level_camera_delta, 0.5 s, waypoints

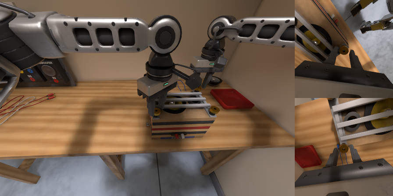R 229 239 370, 0 100 0, -100 0 -5, 36. L 30 238 229, 0 100 0, -76 0 -66, 37. Base. Head 0 40. Camera 1302, 0 64 76, 100 0 0

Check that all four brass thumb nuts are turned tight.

R500501500500500500464 L500502500500500500463 B500500500
